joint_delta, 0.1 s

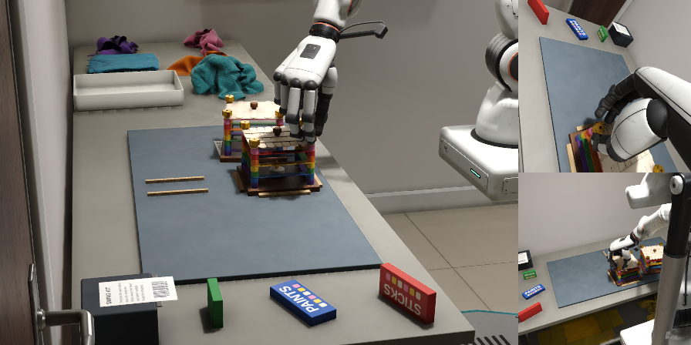R joints 11 2 126 37 48 -106, 531 32 145, 1 -1 -100, 69 73 0, 29, tips 21 41 177, 34 91 178, 9 92 178, -14 57 94, -30 56 85. Torso joints 482. Base. Camera 981 1706 711, -18 -92 -36, -98 20 0

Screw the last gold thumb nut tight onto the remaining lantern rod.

R516584399391698284501t500500500i500501500m500500500r500500500l500500500 B500500500
